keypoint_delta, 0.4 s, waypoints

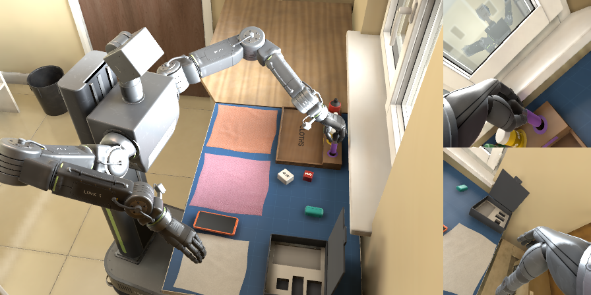R -141 1019 612, 0 100 0, 92 0 -38, 81, tips 13 -10 103, 18 89 104, 3 90 105, -11 90 102, -24 88 86. L 350 1138 1101, 15 99 -2, -97 15 18, 12, tips 12 -25 104, 18 -50 105, 3 -48 106, -10 -44 102, -23 -45 92. Base. Camera 1247, -3 72 69, 100 5 0

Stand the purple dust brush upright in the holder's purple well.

R500500500500500500500500500 L500504503512499498489502503t501483495i499510496m500506497r500499500l500500500 B500500500
